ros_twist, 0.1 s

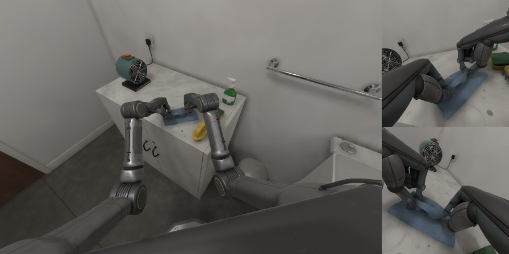R 712 -109 42, 21 14 -97, 97 10 23, 0, tips 19 51 146, 20 63 147, 8 53 74, -12 51 67, -26 50 61. L 705 -12 41, 8 -40 -91, -92 32 -22, 0, tips 18 -48 148, 20 -60 149, 7 -53 75, -12 -51 66, -26 -50 60. Camera 132 -15 611, 63 -13 -77, -20 -98 0

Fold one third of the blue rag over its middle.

right_twist: {linear: {x: 0.000, y: 0.000, z: 0.000}, angular: {x: 0.00, y: 0.00, z: 0.00}}
right_gripper: {position: 0.000}
right_thumb: {thumb_x: 0.000, thumb_y: 0.000, thumb_z: 0.000}
right_index: {index_x: 0.000, index_y: 0.000, index_z: 0.000}
right_middle: {middle_x: 0.000, middle_y: 0.000, middle_z: 0.000}
right_ring: {ring_x: 0.000, ring_y: 0.000, ring_z: 0.000}
right_little: {little_x: 0.000, little_y: 0.000, little_z: 0.000}
left_twist: {linear: {x: 0.011, y: -0.003, z: -0.001}, angular: {x: 0.00, y: 0.00, z: 0.00}}
left_gripper: {position: 0.001}
left_thumb: {thumb_x: 0.000, thumb_y: 0.000, thumb_z: 0.000}
left_index: {index_x: 0.000, index_y: 0.000, index_z: 0.000}
left_middle: {middle_x: 0.000, middle_y: 0.000, middle_z: 0.000}
left_ring: {ring_x: 0.000, ring_y: 0.000, ring_z: 0.000}
left_little: {little_x: 0.000, little_y: 0.000, little_z: 0.000}
